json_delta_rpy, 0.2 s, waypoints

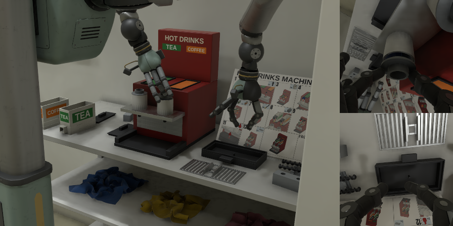R 524 -320 148, -2 3 -100, -6 100 4, 25, tips 0 -22 145, 23 103 129, 0 21 146, -23 103 129. L 474 -41 223, 26 -39 -88, 82 57 0, 36, tips 0 28 145, 23 -77 145, 0 -26 147, -23 -78 145. Base. Camera -630 -861 576, 77 56 -30, 59 -81 2

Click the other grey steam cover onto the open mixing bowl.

{"right": {"position": {"x": 0.4, "y": -0.3, "z": -0.3}, "rotation": {"roll": -0.4, "pitch": 0.3, "yaw": 0.5}, "thumb": {"thumb_x": 0.0, "thumb_y": -0.1, "thumb_z": 0.0}, "index": {"index_x": 0.0, "index_y": 0.0, "index_z": -0.1}, "middle": {"middle_x": 0.0, "middle_y": 0.1, "middle_z": -0.5}, "ring": {"ring_x": 0.0, "ring_y": 0.0, "ring_z": -0.1}}, "left": {"position": {"x": -1.2, "y": 0.0, "z": -21.9}, "rotation": {"roll": -0.1, "pitch": 0.0, "yaw": 0.0}, "grip": 0.16, "thumb": {"thumb_x": 0.0, "thumb_y": -21.9, "thumb_z": -7.9}, "index": {"index_x": 0.0, "index_y": -0.4, "index_z": 0.0}, "middle": {"middle_x": 0.0, "middle_y": 32.1, "middle_z": -13.5}, "ring": {"ring_x": 0.0, "ring_y": 0.1, "ring_z": 0.1}}, "base": {"forward": 0.1, "left": -0.7, "turn_left": 0.0}}
